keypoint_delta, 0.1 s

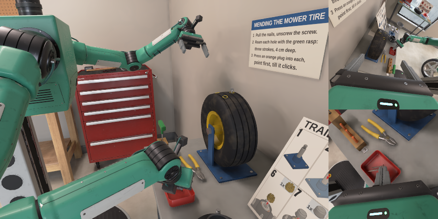R 22 437 525, 22 81 54, 92 1 -38, 1. L 141 59 960, 13 59 -80, -92 -23 -32, 110. Base. Camera 483, -2 32 95, 100 6 0

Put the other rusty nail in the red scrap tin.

R500522500504500497496500501 L500500500500500500500500500 B500500500
